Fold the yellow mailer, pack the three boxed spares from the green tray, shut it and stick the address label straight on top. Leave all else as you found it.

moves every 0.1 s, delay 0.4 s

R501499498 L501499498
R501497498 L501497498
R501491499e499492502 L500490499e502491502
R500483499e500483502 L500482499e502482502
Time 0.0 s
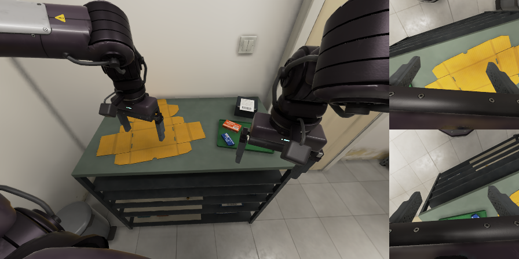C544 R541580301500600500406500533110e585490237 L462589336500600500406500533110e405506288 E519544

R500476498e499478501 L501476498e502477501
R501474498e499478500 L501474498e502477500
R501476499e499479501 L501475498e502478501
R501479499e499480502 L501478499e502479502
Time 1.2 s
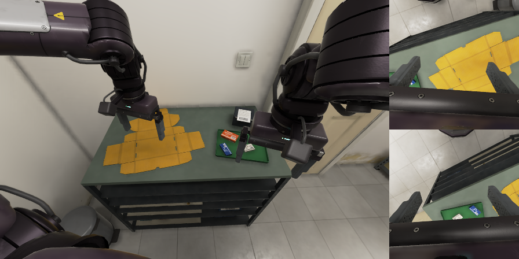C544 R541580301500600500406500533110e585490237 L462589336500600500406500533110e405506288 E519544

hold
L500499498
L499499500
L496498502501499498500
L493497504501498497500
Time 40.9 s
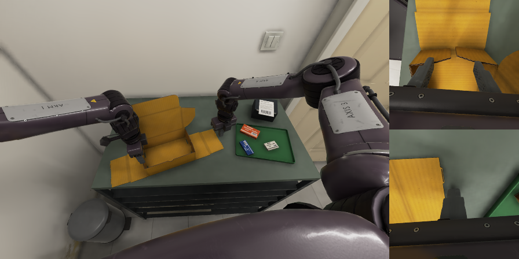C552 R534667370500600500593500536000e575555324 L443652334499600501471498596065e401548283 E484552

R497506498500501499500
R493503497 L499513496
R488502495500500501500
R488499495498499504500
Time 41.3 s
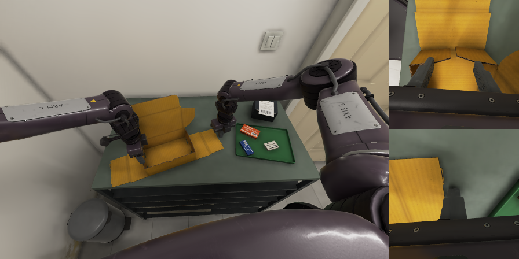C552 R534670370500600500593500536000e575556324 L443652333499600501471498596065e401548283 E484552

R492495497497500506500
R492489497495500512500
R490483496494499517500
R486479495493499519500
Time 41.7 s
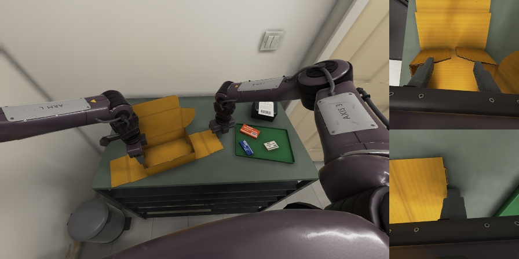C552 R532670369499600500593501536000e574557325 L443652333499600501471499596065e401548283 E484552

R480477493494500519500
R472479489502502517500
R465483487510504514500
R465490489514506510500
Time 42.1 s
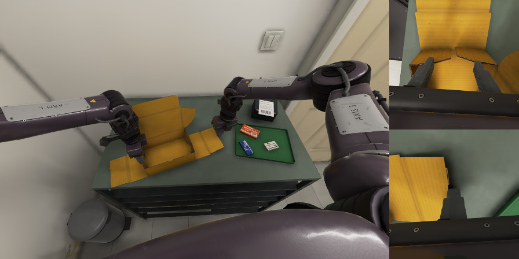C552 R531665368483598493592519535000e579556322 L443652333499600501471499596065e401548282 E484552

R469497495515506508500
R481512502516507507500
R490523507515507507500
R495512505510505507500
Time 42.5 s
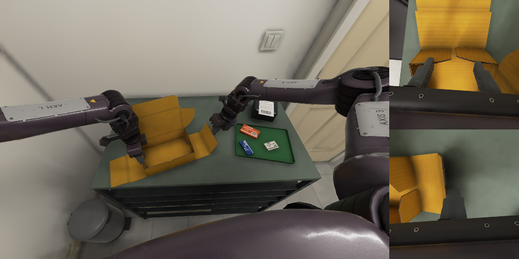C552 R519656364460592504587536533000e594556315 L443652333499600501471499596065e401548283 E484552

R493493500505502507500
R486481496502501507500e506496496
R483479494499500506540e501494500
R487486496499500504540
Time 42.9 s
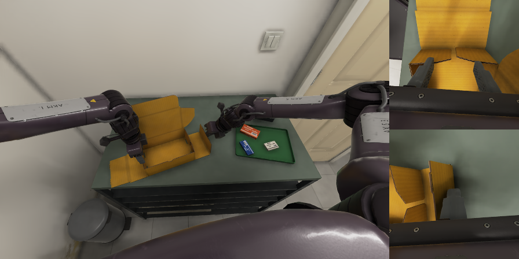C552 R514662366453585526587538532000e598562312 L443652333499600501471499596065e401548283 E484552

R494495499499500502540
R497499500500500500540
R498500500500500500540
R497500500500499500530
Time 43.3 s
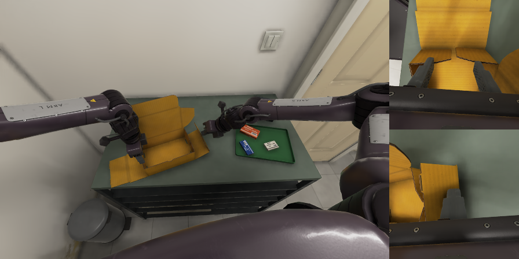C552 R510655364447581527584544532000e600560310 L443652333499600501471499596065e401548283 E484552

hold
R498500500500500500500
R497500500
R488495497
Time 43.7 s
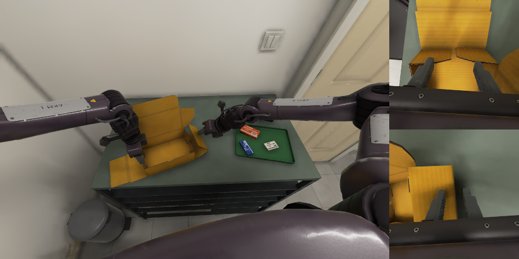C552 R509654364447580527583545532043e600560310 L443652333499600501471499596065e401548283 E484552

R478491493
R471492490
R468496489500500499494
R466501488501500497500
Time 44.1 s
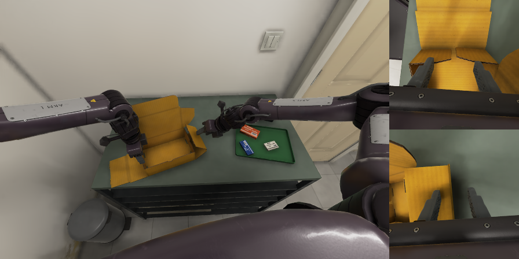C552 R507653363446580527583545532044e600560310 L443652333499600501471499596065e401548283 E484552

R469504489502500495500
R481504494501500495500 L499513496
R493503498
hold
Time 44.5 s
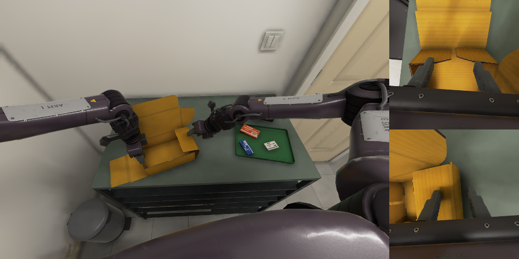C552 R494651359447580527584544532041e594561315 L443652333499600501471499596065e401548283 E484552

hold
hold
hold
R498508500503499492500e484496509
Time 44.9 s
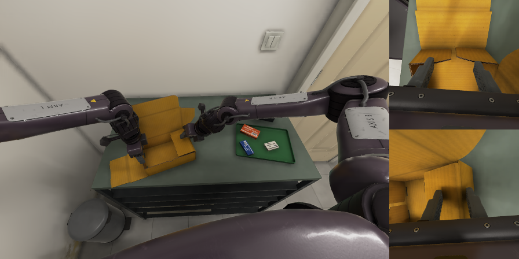C552 R490651357450582528585541532038e590561318 L444652333500600501471499596065e402548283 E484552

R497515500505499485500
R497518500506499482500
R499520500507500481490
R502520502507500482487
R506518503506500484490
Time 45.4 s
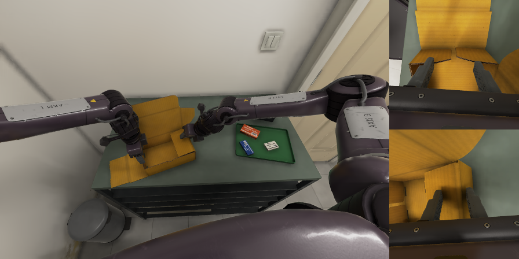C552 R489652357453583529587537533038e587560319 L443652333499600501471499596065e401548283 E484552

R508515503504500490462
R508512502
R507509502500500498500
hold
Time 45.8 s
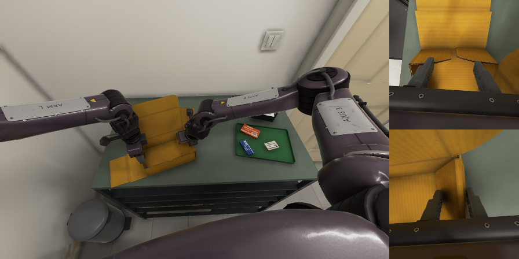C552 R490661357479590539593506536038e569561326 L444652333500600501471499596065e402548283 E484552

hold
hold
hold
R506507502
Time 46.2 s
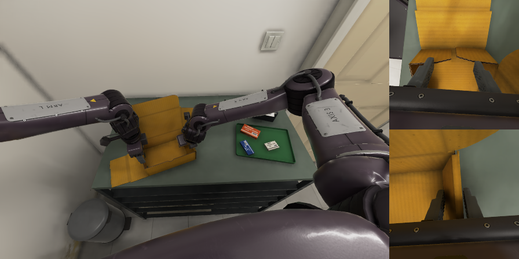C552 R491663358483589541593501537028e568562326 L444652334500600501471499596065e402548283 E484552

hold
hold
hold
hold
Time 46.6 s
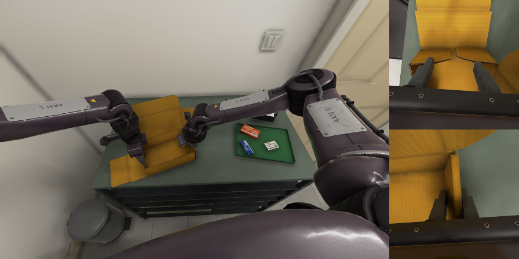C552 R491663358481590540593503537021e569562326 L444652334500600501471499596065e402548283 E484552

hold
hold
hold
hold
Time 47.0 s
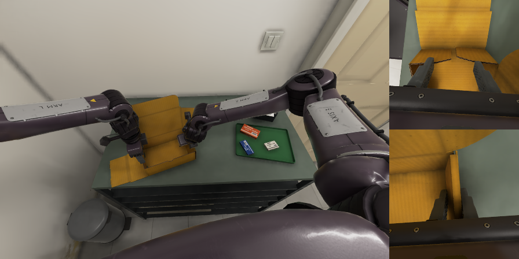C552 R491663358481590540593503537020e569562326 L444652334500600501471499596065e402548283 E484552

hold
R501511498500500499497
R502515497
R502521496
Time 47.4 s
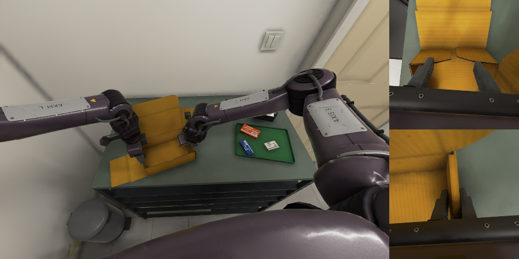C552 R492663359482590541593502536015e569562326 L444652334500600501471499596065e402548283 E484552

R502526496
R502525496499500499509
hold
hold
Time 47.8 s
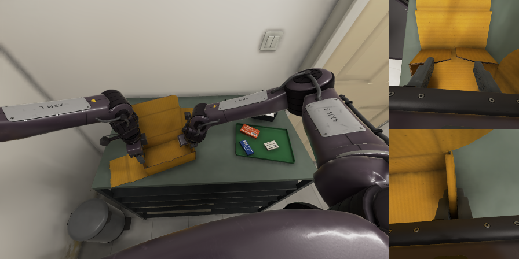C552 R492664359484589542593500536009e568563326 L443652334500600501471499596065e402548284 E484552

hold
R501512500504500502490
R500510500 L499511496
R500508500 L495500496499503500500
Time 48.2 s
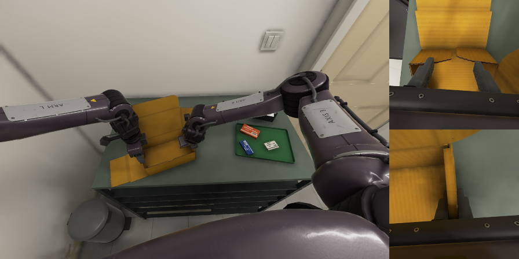C552 R493667358486591538593499536010e566564326 L444652334500600501471499596065e402548284 E484552

R500507500 L491489496499506500460
L487488496500511500460
L484493495501516500460
L482500493500519500460e493491493
L482502494500519500460
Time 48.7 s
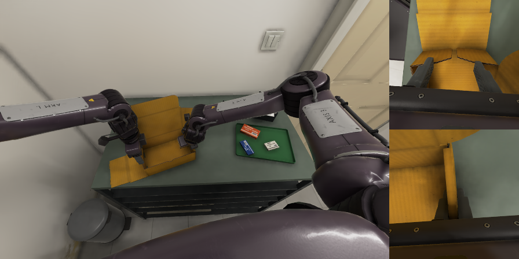C552 R493667357486592538593500536009e567563325 L442650332500600500475500597067e400547281 E484552

L482503494500519500460
L481505493500519500500
L482506493500519500500
L482506493500519500500
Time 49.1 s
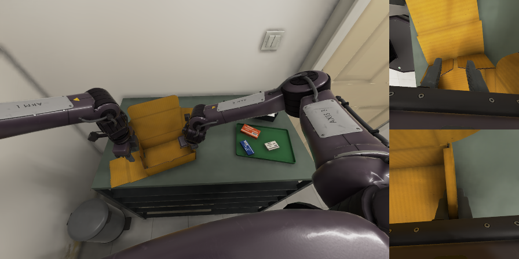C552 R493667357486592538593500536009e567563325 L435649330500600500501500600027e396543277 E484552

L482507493500519500500e491505492
L481508492500518500500e490508491
L481508492500518500500e491506491
Re499502500 L482507492500519500500e491509491
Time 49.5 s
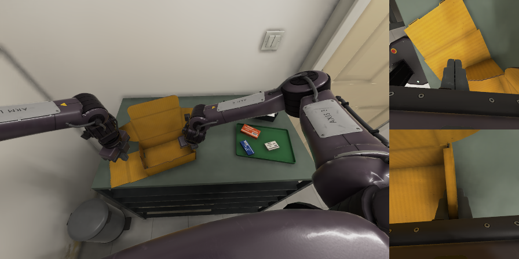C552 R493667357486592538593500537009e567563325 L428651327500600500527500596000e394542274 E484552

L482507492500519501500e490510490
L481508493500519501500e491510490
L482509493500519500500e493507492
L483510493500519500500e495506494
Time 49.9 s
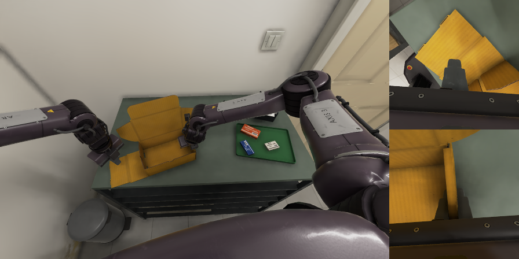C552 R493667357486592538593500537009e567563325 L418654324500600500556500583000e388544268 E484552

L483511494500519500500e494508493
L484514493500519500500e495513493
L486517494500519500500e496511496
L488518495500517500500e498514498
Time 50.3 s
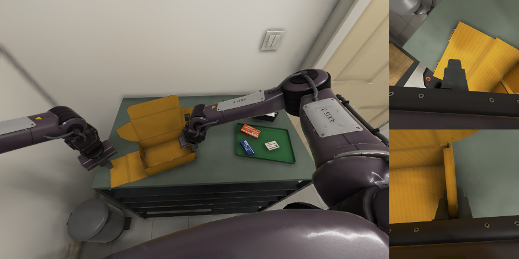C552 R493667357486591538593500537009e567563326 L410659321500600500577500563000e384548264 E484552

L494516497500510500500e500513502
L499514498
L503509501
L504505502
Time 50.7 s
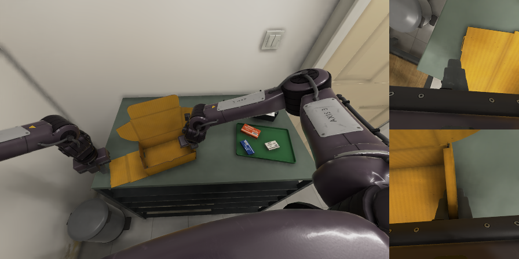C552 R493667357486591538593500537009e567563326 L404665318500600500592499540000e382553261 E484552

L508503503
L513502504
R500507500 L513499505502501497500
L509495503503501493500
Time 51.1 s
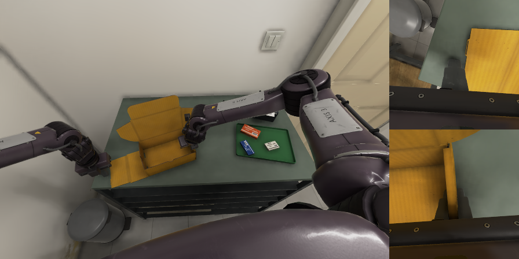C552 R493667357486591538593500537009e567563326 L403669318500600500593500537000e382555262 E484552

L507489502505500488500
L509484502507500483500
L514479504507500481500
L519476506508500482500
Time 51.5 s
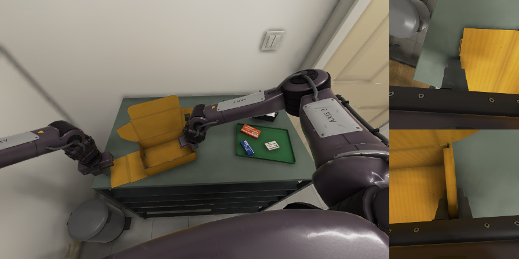C552 R493667357486592538593499536009e567563325 L406669319503600502593496537000e382555261 E484552

L527477509512498489500
L534482512517496497500
L535490515518495502500
L527497516517493504500
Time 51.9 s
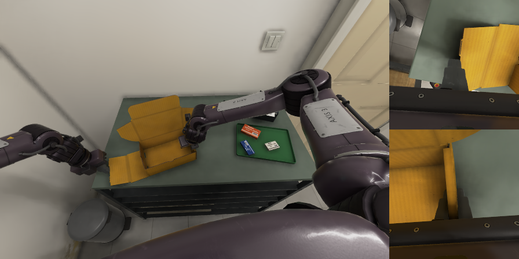C552 R494667357486592538593499537009e568563326 L408662320524597510590474536000e378555253 E484552

L513512514516493505500
L504522512516494505500e501514500
L501512507512495502500e500509497
L506493504508497498500e498501493
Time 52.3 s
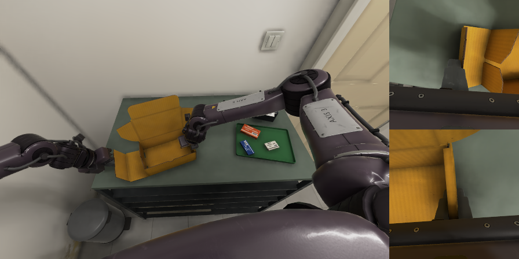C552 R493667357486591538593500536009e567563326 L420656326524590536586464535000e374556242 E484552

L513481505506499495500
L517478506504500494540
L513485505502500496540
L507495503500500499540
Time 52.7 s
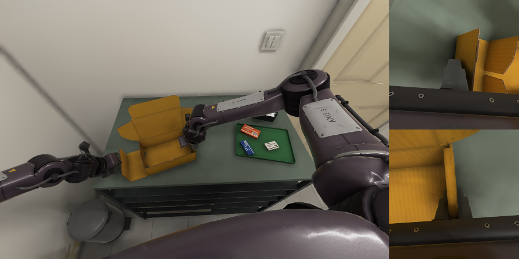C552 R494667357487592538594499535009e567563326 L421660329518583553585460534000e373560240 E484552

L503499501500500500540
L502499501500500499540
hold
hold
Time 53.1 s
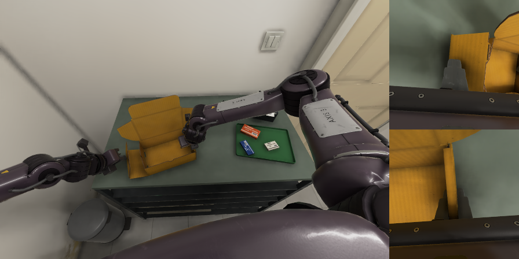C552 R494667358486592538594499535009e567563326 L425654331521580556583455533000e373559239 E484552

hold
L502499501
L511495505
L521490509
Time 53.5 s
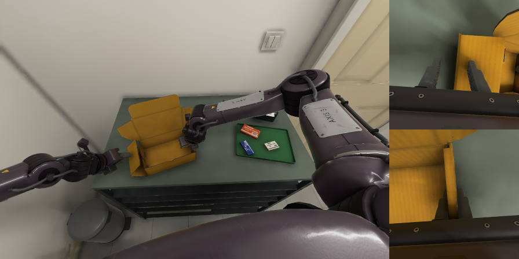C552 R494667358487592538594499535009e567563326 L425654331522580556583454533044e373559239 E484552

L528491512
L531496513500500501494
L533500513499500503500
L530503512498500505500e518500539
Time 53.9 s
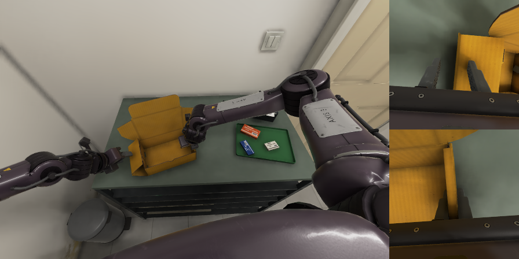C552 R494667358487592538594499535009e567563326 L430652333522580556583454533044e374559242 E484552

L519503508498500504500e513500527
Le505499511
hold
hold
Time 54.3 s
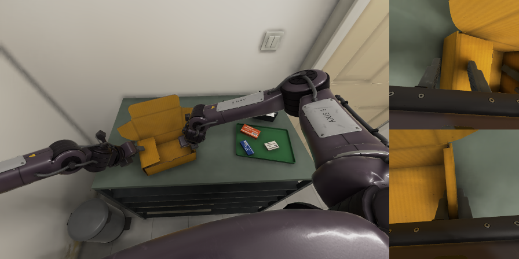C552 R493667358486592538594499535009e567563326 L443651338519581555584457533042e378560255 E484552

hold
hold
L500508501497501508500
L500514502494501515500
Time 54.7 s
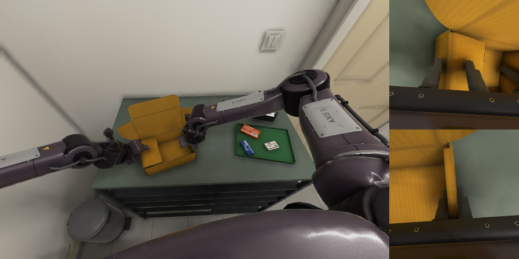C552 R493667357486592538593499536009e567563326 L445651339518582555585458534038e380559257 E484552

L501517503493501518500
L500518501493500518488
L497518498493500518500
R499506500504499502519 L493516497493500516462
R499501501504500502500 L492514496496500510500
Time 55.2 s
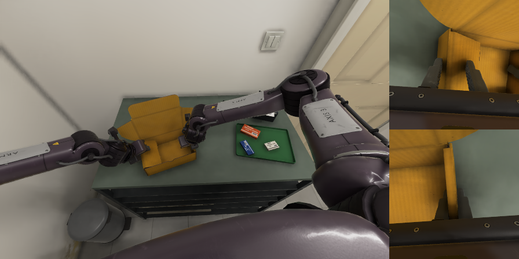C552 R493667357486592537593499536009e567563326 L445655339507586550590472534038e386560267 E484552

R500496502 L492512496
R500495502505501502500 L494508497
hold
R500499500502500501500
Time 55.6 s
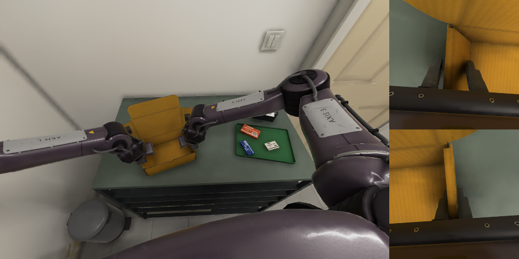C552 R493667357486592537593500536009e566563325 L443662339486590542594498535038e396562277 E484552

hold
R500500500
hold
hold
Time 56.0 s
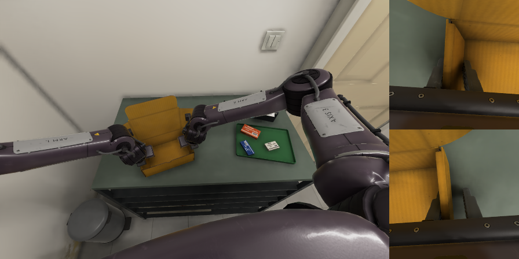C552 R493666357485590540594500535028e568562325 L442665338485590542594499535025e396562276 E484552

L502501499500500500500
hold
hold
R501483497499500499500 L503505498500500500509
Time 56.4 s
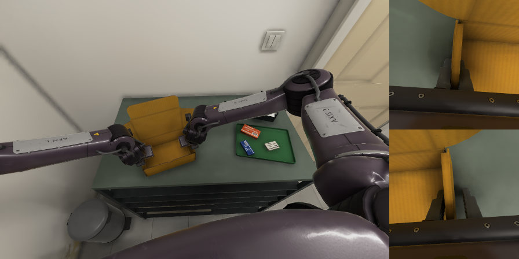C552 R493666357485590541594500535028e568562325 L441664338484590541593500536009e396562276 E484552

R502466495497500499500 L503510497
R503456490495500499500 L503516496
R508456486494500498540 L503521496
R521466490494497497540 L503521496
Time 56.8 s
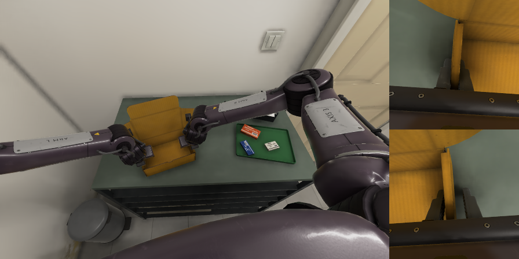C552 R494665357485590540594499535028e569561325 L441664337484590541593500536009e396563276 E484552

R536479497495493497540 L501516498501500500509
R546491503496490497540e542490483
R550499508497489498540e542492480
R550502512497489498535
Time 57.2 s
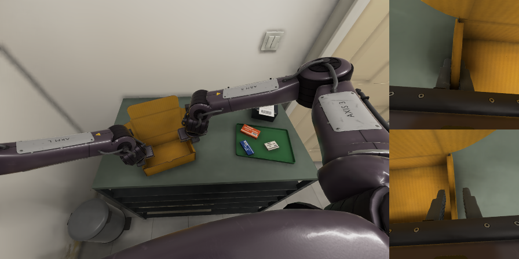C552 R496647353487593534593500536028e575552325 L441667338485591539593500535010e397564278 E484552

R550504514497490498500
R549505515498490498500
R548505515498489498500
R549505516497489498500
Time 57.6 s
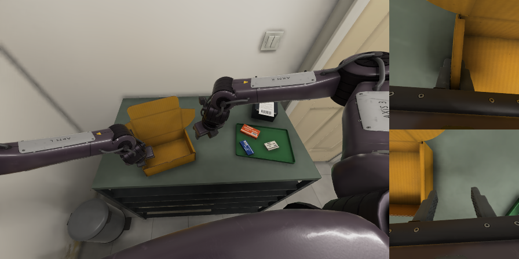C552 R516644355486595527587499550068e593549316 L441667337486592537594500535010e396564278 E484552

R549505516497489498500
R548505515498489497500
R548505515498489497500e508498492
R549505516498489498500e503497496
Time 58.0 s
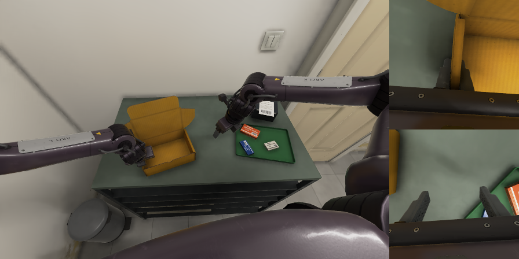C552 R538646362485597521578499563083e605550307 L441667337486592537594500535010e396564278 E484552

R547505515498490498500
R541504513498491498500
R532503510498493498500
R518502506499496499500
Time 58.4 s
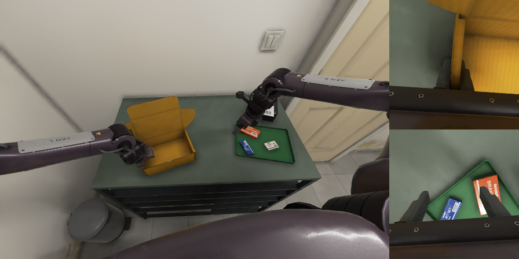C552 R560648369485598514566499575083e609550303 L441667337486592537594500535010e396564278 E484552

hold
R499499500
hold
hold
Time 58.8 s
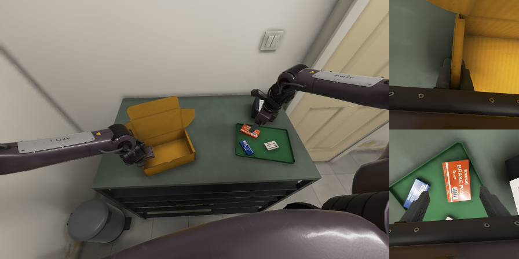C552 R576650374486598510557500582083e608550303 L441667337486592537594500535010e396564278 E484552

hold
R495511501500500499486 L499503500505500502518
R491523501 L498496499
R490530500 L498495500
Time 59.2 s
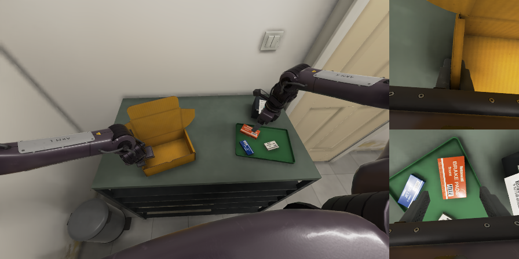C552 R577650374485598510556500583083e609550303 L441667337486592537594500535010e396564278 E484552

R492530499
R496526498e490515508 L500498498
R499519498501500500483
R501509499
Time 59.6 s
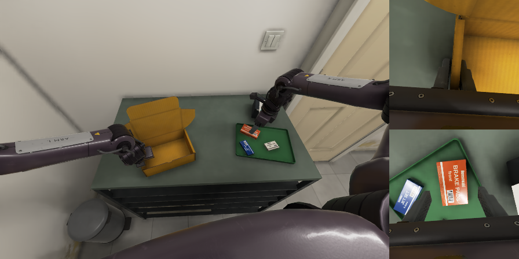C552 R575657374486599509556500583070e607551304 L441666336485591538594501535021e395563276 E484552

R500502500
R500502500500500500500
R500502500500500500496
hold
